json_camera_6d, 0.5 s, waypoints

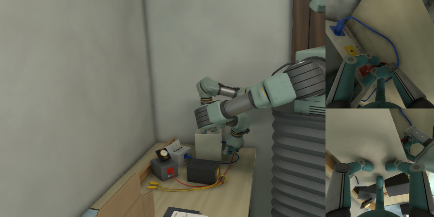R 233 120 1441, 8 97 23, 30 20 -93, 29, tips 0 -23 133, 19 11 133, -20 12 132. L 353 231 1446, -1 74 67, 91 29 -30, 14, tips 0 -26 98, 9 -3 131, -9 -2 131. Base. Camera 625, -8 -97 -24
{"right": {"position": [0.233, 0.120, 1.441], "rotation": [0.950, -0.145, 0.276, 0.301, 0.201, -0.932], "gripper": 0.029, "thumb": [0.000, -0.023, 0.133], "index": [0.019, 0.011, 0.133], "middle": [-0.020, 0.012, 0.132]}, "left": {"position": [0.353, 0.231, 1.446], "rotation": [0.412, -0.606, 0.680, 0.911, 0.285, -0.298], "gripper": 0.014, "thumb": [0.000, -0.026, 0.098], "index": [0.009, -0.003, 0.131], "middle": [-0.009, -0.002, 0.131]}, "base": [0.000, 0.000, 0.000]}

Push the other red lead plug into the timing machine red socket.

{"right": {"position": [0.233, 0.120, 1.441], "rotation": [0.950, -0.145, 0.276, 0.301, 0.201, -0.932], "gripper": 0.029, "thumb": [0.000, -0.022, 0.133], "index": [0.019, 0.011, 0.133], "middle": [-0.020, 0.012, 0.132]}, "left": {"position": [0.349, 0.231, 1.447], "rotation": [0.412, -0.607, 0.680, 0.911, 0.285, -0.297], "gripper": 0.000, "thumb": [0.000, -0.026, 0.098], "index": [0.003, -0.002, 0.128], "middle": [-0.003, -0.002, 0.128]}, "base": [0.000, 0.000, 0.000]}
